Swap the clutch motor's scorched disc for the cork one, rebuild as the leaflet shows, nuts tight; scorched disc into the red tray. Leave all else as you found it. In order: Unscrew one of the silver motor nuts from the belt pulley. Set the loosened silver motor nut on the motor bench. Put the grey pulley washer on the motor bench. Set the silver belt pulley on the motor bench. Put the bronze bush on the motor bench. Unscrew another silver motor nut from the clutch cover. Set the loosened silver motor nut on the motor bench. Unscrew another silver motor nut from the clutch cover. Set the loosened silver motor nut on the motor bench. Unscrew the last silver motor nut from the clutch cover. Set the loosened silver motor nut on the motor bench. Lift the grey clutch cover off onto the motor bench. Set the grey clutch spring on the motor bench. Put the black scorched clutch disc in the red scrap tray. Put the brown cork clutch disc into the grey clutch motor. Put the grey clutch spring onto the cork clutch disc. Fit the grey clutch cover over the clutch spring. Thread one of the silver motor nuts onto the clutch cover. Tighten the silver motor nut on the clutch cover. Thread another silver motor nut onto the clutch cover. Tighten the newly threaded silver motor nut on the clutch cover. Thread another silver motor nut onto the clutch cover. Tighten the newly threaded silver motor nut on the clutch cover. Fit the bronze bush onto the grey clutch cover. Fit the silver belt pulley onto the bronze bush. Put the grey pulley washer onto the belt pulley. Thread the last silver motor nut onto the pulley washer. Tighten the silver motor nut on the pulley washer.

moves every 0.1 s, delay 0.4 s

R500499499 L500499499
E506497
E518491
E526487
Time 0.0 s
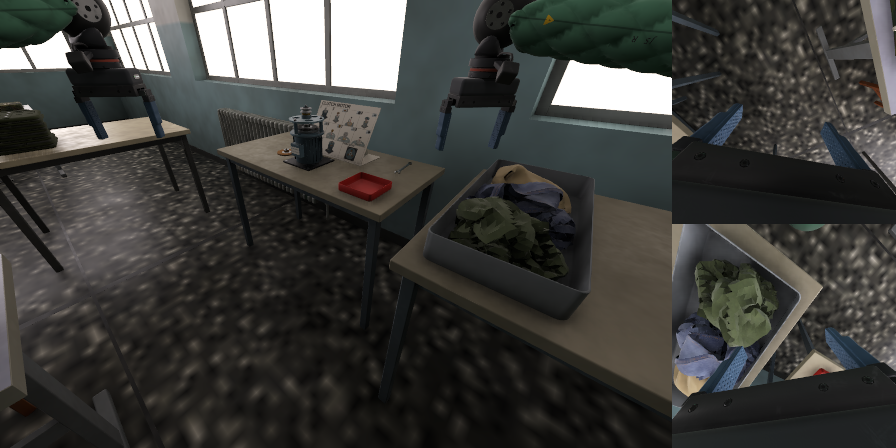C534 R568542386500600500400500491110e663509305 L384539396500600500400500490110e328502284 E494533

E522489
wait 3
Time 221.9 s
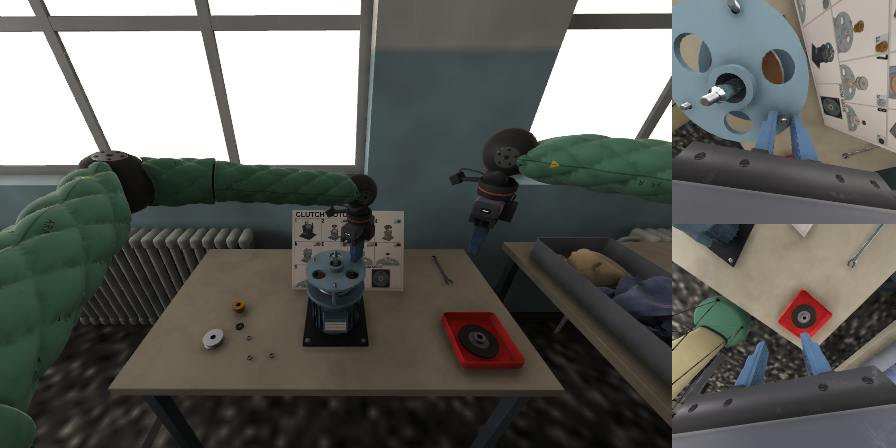C531 R579588370500600500565500576047e676533288 L513621401500600500548500588020e396543359 E500530

L499499499500445500500
L499498499500446500500e508498502
L499499499500446499500
L499498499501446499500e506495501
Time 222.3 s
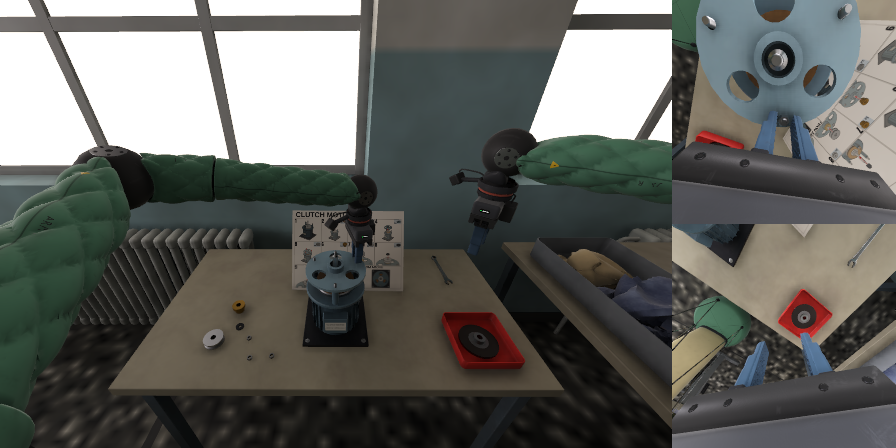C531 R579588370500600500565500576047e676533288 L513621401500600500468500595020e396541358 E500530

L499498498500447500500
L499498498500445500500e509496502
L499499499500445500500
L499498499500446500500e508494501
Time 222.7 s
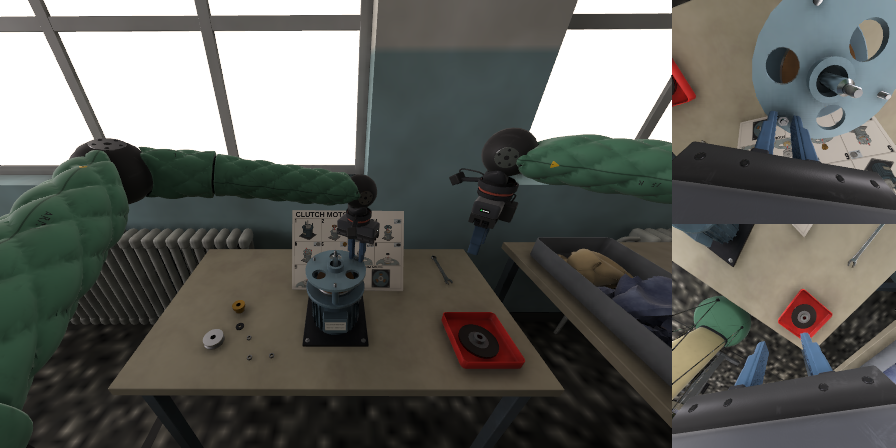C531 R579588370500600500565500576047e675533288 L513621402500600500408500539020e397537358 E500530

L499499499500446499500
L500498499500447499500e507496501
L499498499500448500480
L499498499500462500500
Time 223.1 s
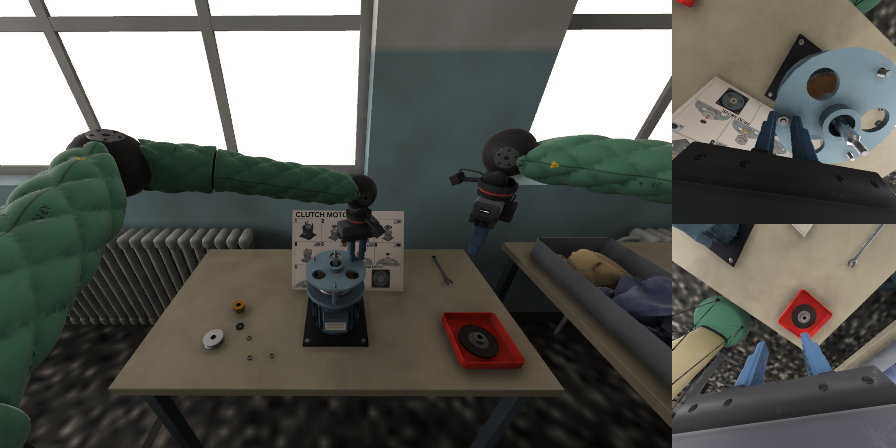C531 R579588370500600500565500576047e676533288 L513621401500600500405500468020e398534358 E500530

L499499499500484500500
L498499499500497500500
hold
L498499499500517500500e505506503
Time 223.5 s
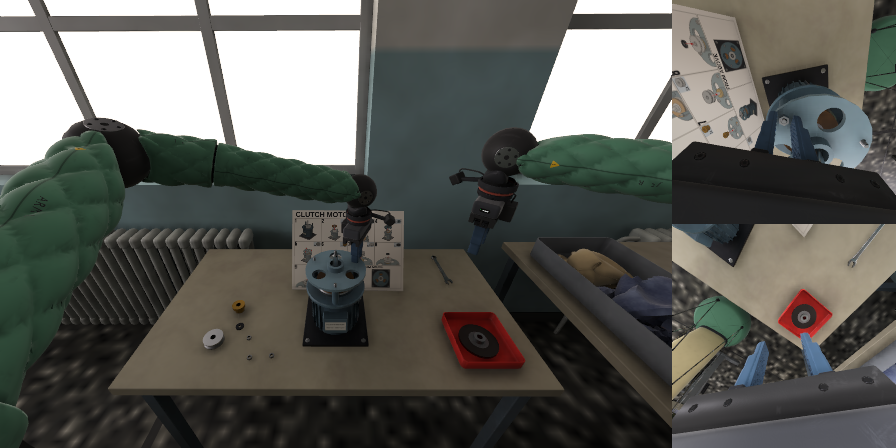C531 R579588370500600500565500576047e676533288 L513621402500600500468500405020e400529357 E500530

L498499499500539500500
L499499499501552500500e502515504
L499499499500555500500
L499499499500554500500e503515504
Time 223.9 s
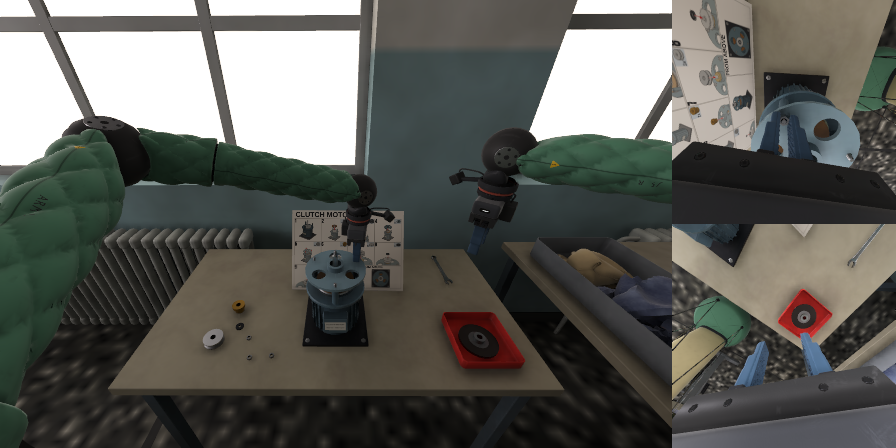C531 R579588370500600500565500576047e675533288 L513621402500600500482500402012e400528357 E500530

L498499499500555500500
L498499499500555500500e502513503
L498499499500554500500
L499499499501554500500e503513503
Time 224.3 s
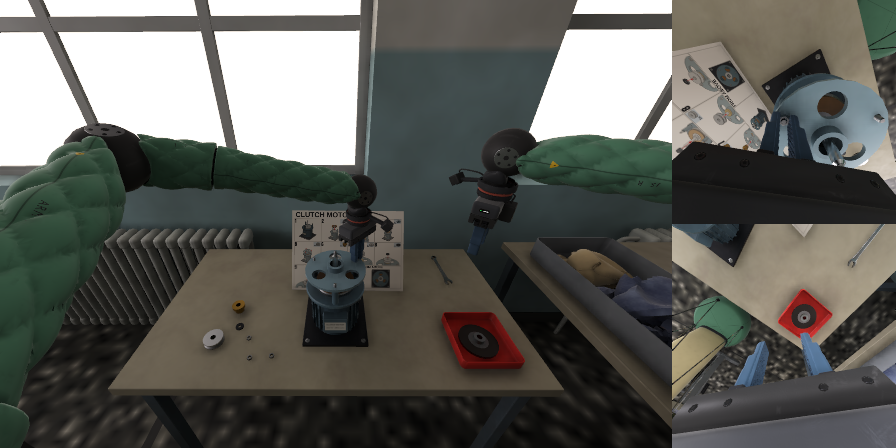C531 R579588370500600500565500576047e675533288 L513621402500600500423500436012e398532358 E500530

L498499499501554500500
L498499499500555500500e504511503
L498499499500554501500
L498499499500554501500
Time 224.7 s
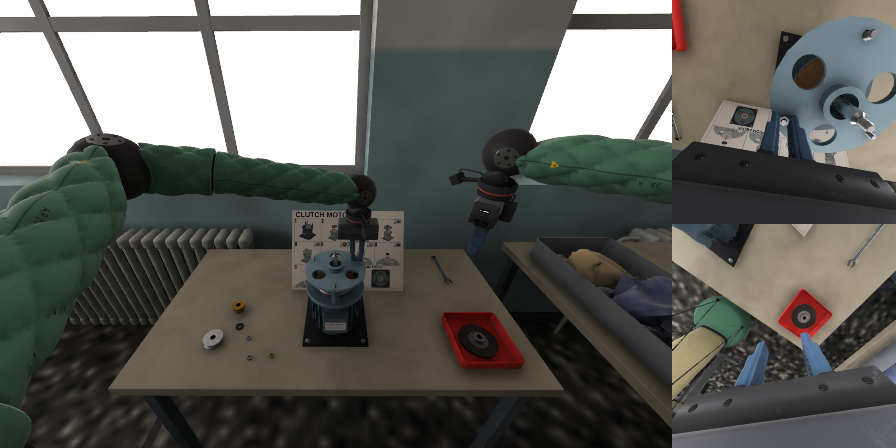C531 R579588370500600500565500576047e675533288 L513621402500600500401500514012e397536358 E500530

L498499499500554500500e505511503
L498499499500555500500
L498499499501553500500e505510503
L498499499501555500500
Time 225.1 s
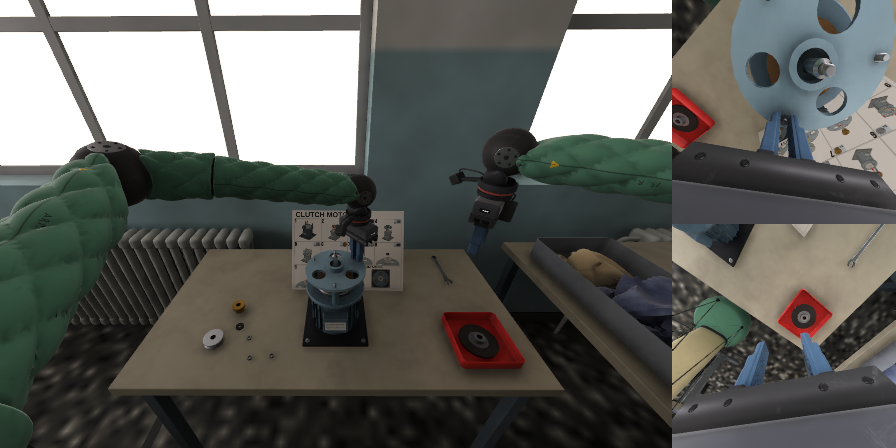C531 R579588370500600500565500576047e675533288 L513621401501600500435501576012e396539358 E500530

L498499499501555500500e506509503
L498499499500555500500
L498499499500554501500e507508503
L498499499501554501500
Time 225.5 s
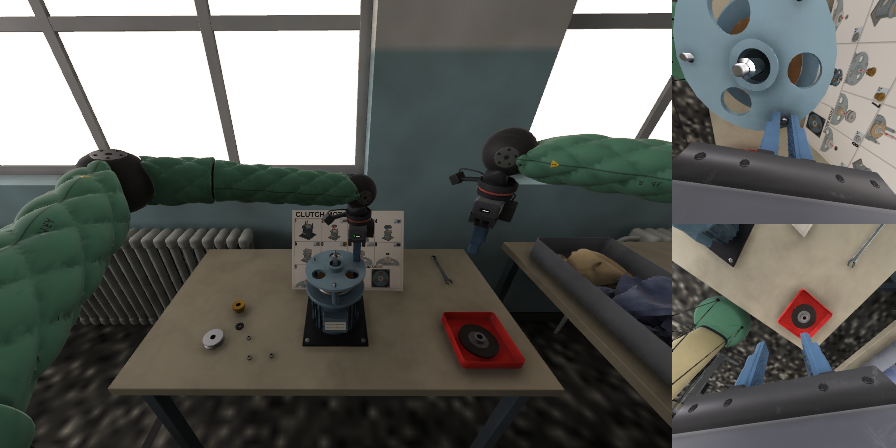C531 R579588370500600500565500576047e675533288 L513621401500600500523500597012e395542359 E500530

L498499499501555500500e504507502
L498499499500555500500
L498499499500553500500e507508503
L498499499500554500500
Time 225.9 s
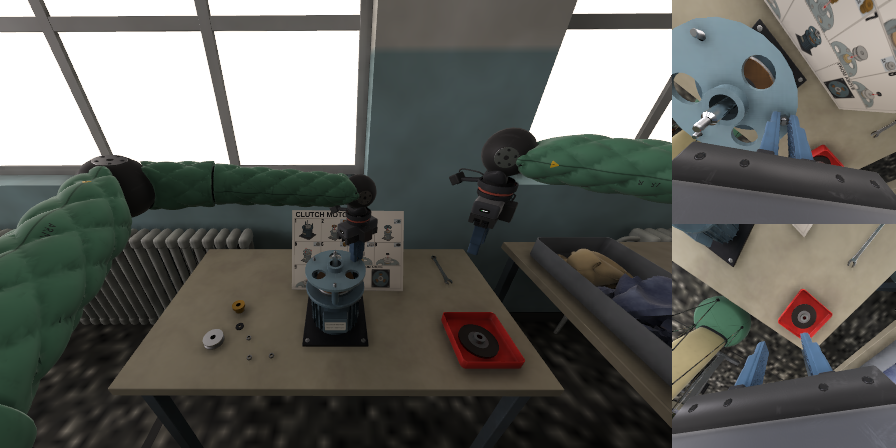C531 R579588370500600500565500576047e675533288 L513621401500600499587500549012e395545359 E500530

L498498499500542500500
L498498499500520500500
hold
hold
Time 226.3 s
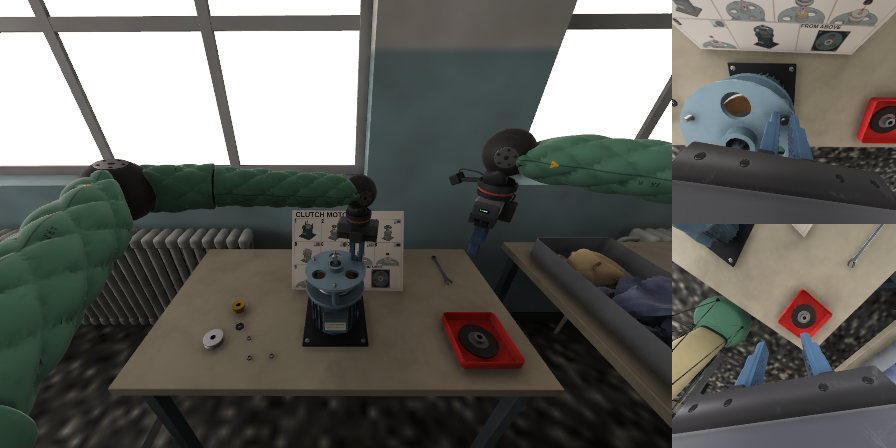C531 R579588370500600500565500576047e675533288 L513621401500600500595500468012e395547359 E500530

L498498499501500500510
L498498499501500501508
L498498499500499501500
hold
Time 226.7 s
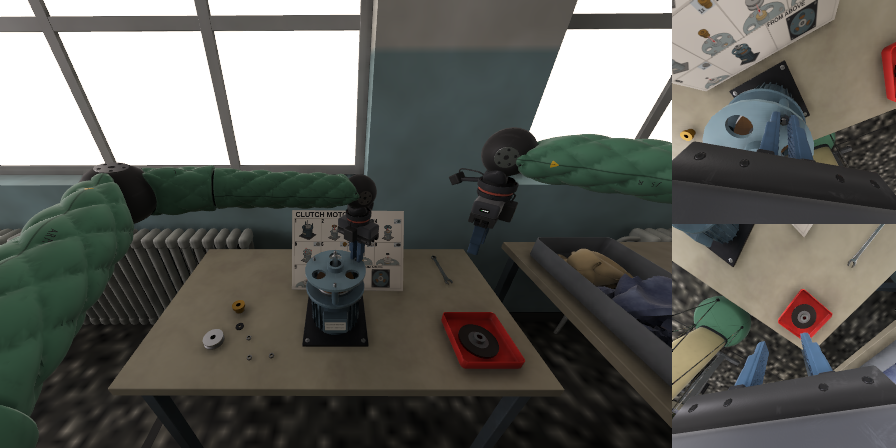C531 R579588370500600500565500576047e675533288 L513621401500600499576499435012e394548359 E500530

L500499498500496500500e506501502
L500499498500477500500e507498502
L500498499500456500500
L500498499500447500500e506502502
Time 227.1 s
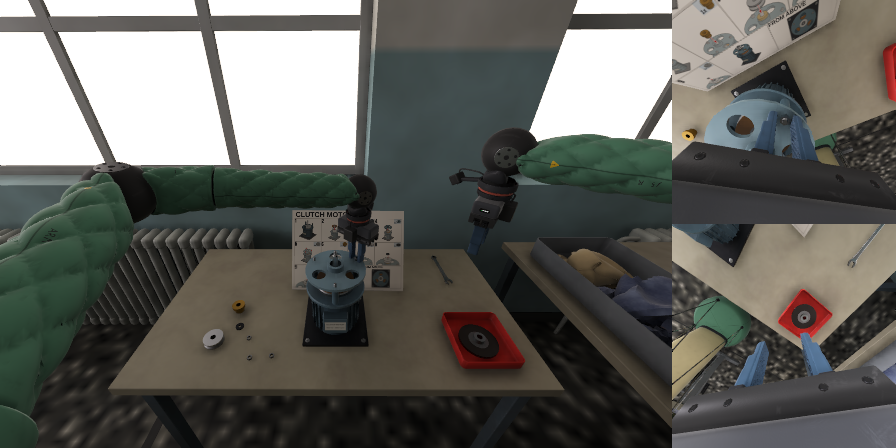C531 R579588370500600500565500576047e675533288 L513621402500600500576500435020e395548359 E500530

L499498499500446500500
L498498499501446500500e506500502
L499499499501446500500e507498502
L499498499500444499500
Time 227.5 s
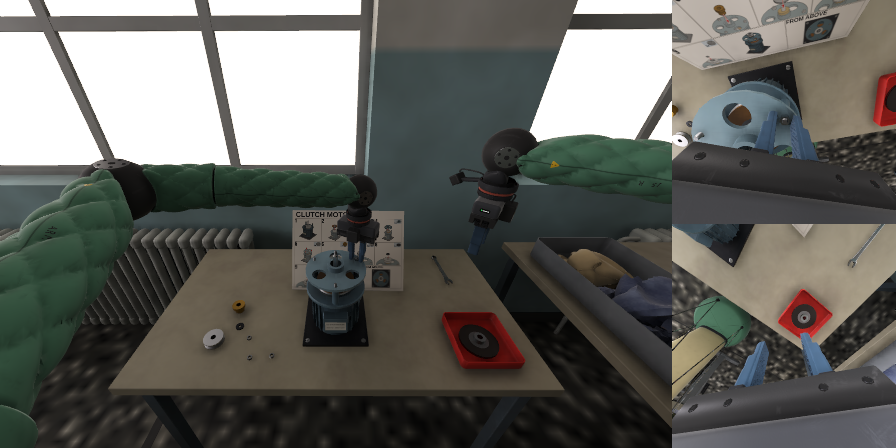C531 R579588370500600500565500576047e676533288 L513621401500600500594500466020e395547359 E500530

L499499499500445499500e506501502
L499499499500445500500
L499498498500446500500e508496502
L499499499500446500500
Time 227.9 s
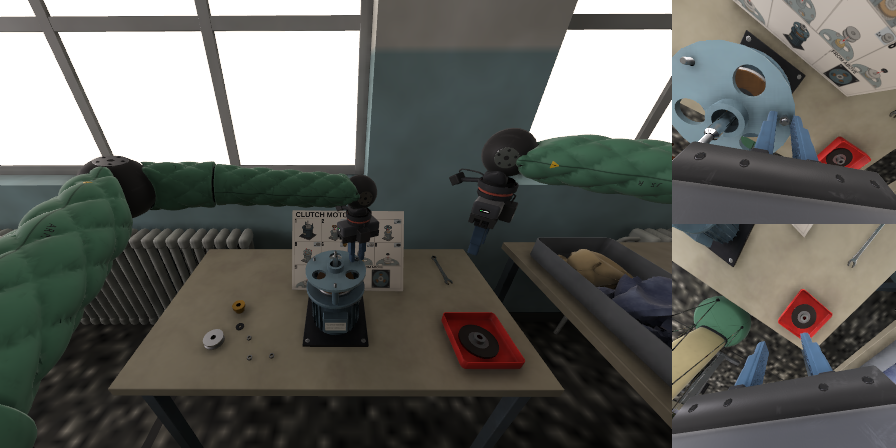C531 R579588370500600500565500576047e676533288 L513621401500600500589500546020e396545359 E500530

L499498499500445500500e507499502
L499498499500446500500e507499502
L499498499500445499500e508497502
L499499499500445499500
